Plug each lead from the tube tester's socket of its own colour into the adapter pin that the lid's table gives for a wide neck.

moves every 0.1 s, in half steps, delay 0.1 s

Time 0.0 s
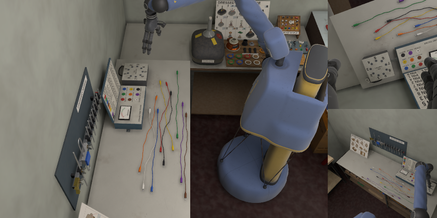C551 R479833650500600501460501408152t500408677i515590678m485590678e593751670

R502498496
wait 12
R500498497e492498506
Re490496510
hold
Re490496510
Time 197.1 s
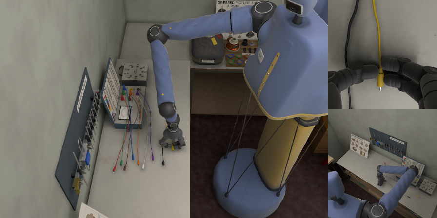C551 R508928522500600500600500505004t500483658i515506659m485513659e489795618

Rt500511495i500494496m500492496
Rt500516492i500491494m500488494
Ri500490494
Rm500488495
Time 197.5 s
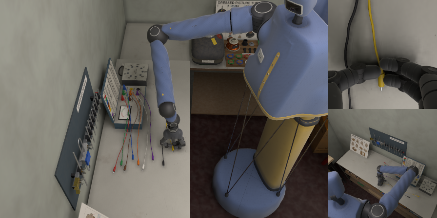C551 R508928522500600500600500505000t500486657i515504659m485513659e489795618

R503496500
R503490500
R502482499t500512493
R503476498t500509496i500493497m500490496
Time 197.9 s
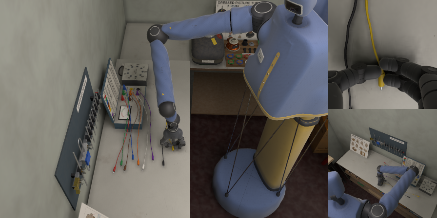C551 R508928522500600500600500505000t500487657i515504659m485512660e489794618

R503472498t500506497i500496498m500493497
R504472499
R502480499502500499500i500495498
hold
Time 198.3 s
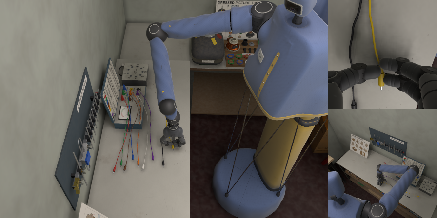C551 R509922522500600499600500505000t500486658i515504660m485512661e489791619

hold
hold
hold
R502478499
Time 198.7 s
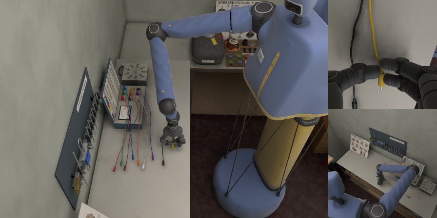C551 R508922522500600500600500505000t500486658i515504660m485512661e488791618

R502456499497504500500t500509496i500493496m500491496
R502436499490518497500t500509495i500493495
R503428500484534492500m500490495e505476573
R500424497479546488500t500511494i500492495m500489495
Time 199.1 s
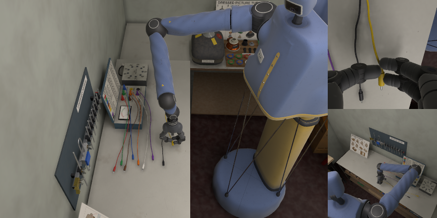C551 R508912522502600495600498496000t500486658i515504660m485512661e488787623

R496422491477550485500t500513493i500490494m500488494
R494424487474552481500t500514491i500489493m500486492
R492428486474554481500t500516489i500487491m500484491
R492432486475554479500t500518488i500485490m500483490e529508590
